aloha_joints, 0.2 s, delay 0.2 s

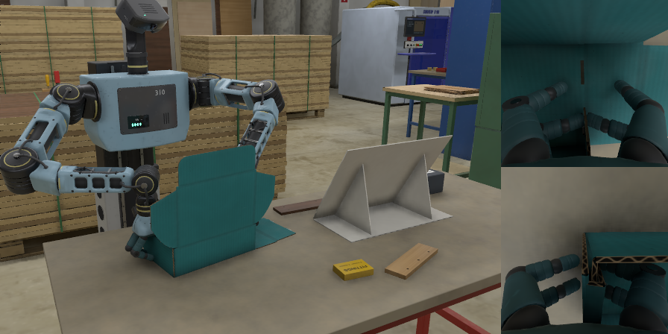R joints 51 45 -72 107 62 -87 -32, 417 -158 804, 0 2 -100, -2 100 2, 11, tips 19 -13 109, 19 14 109, -19 14 108, -19 -13 109. L joints 94 17 -124 82 108 -67 -34, 444 94 810, -20 6 -98, 2 100 6, 64, tips 19 49 131, 19 -30 124, -19 -6 104, -19 8 106. Torso joints 692. Base. Camera 1470 -635 1388, -76 58 -28, 61 79 0
[1.633, 0.302, -2.160, 1.436, 1.884, -1.173, -0.587, 0.57, 0.019, 0.049, 0.131, 0.019, -0.030, 0.124, -0.019, -0.006, 0.104, -0.019, 0.008, 0.106, 0.887, 0.777, -1.263, 1.871, 1.075, -1.510, -0.558, 0.09, 0.019, -0.013, 0.109, 0.019, 0.014, 0.109, -0.019, 0.014, 0.108, -0.019, -0.013, 0.109, 0.692, 0.000, 0.000, 0.000]

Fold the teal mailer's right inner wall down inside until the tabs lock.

[1.609, 0.307, -2.168, 1.429, 1.870, -1.138, -0.599, 0.59, 0.018, 0.044, 0.132, 0.019, -0.037, 0.127, -0.019, 0.000, 0.102, -0.019, 0.001, 0.102, 0.889, 0.742, -1.292, 1.835, 1.030, -1.534, -0.540, 0.07, 0.019, -0.013, 0.109, 0.019, 0.011, 0.107, -0.019, 0.011, 0.109, -0.019, -0.014, 0.110, 0.690, 0.000, 0.000, 0.000]
